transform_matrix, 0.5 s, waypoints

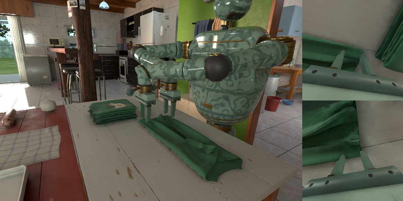R 372 -64 39, 0 1 -100, -8 -100 -1, 46. L 506 -79 38, -1 0 -100, -7 -100 0, 46. Base. Camera 898 533 338, -55 -79 -29, -82 57 2
right matrix: 0.997 -0.081 -0.004 0.372 -0.081 -0.997 0.006 -0.064 -0.004 -0.005 -1.000 0.039; gripper: 0.046
left matrix: 0.997 -0.074 -0.008 0.506 -0.074 -0.997 -0.001 -0.079 -0.008 0.001 -1.000 0.038; gripper: 0.046
base: 0.000 0.000 0.000

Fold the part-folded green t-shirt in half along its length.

right matrix: 0.997 -0.082 -0.003 0.373 -0.082 -0.997 0.006 -0.064 -0.004 -0.006 -1.000 0.021
left matrix: 0.998 -0.066 -0.009 0.506 -0.066 -0.998 0.000 -0.079 -0.009 0.001 -1.000 0.021
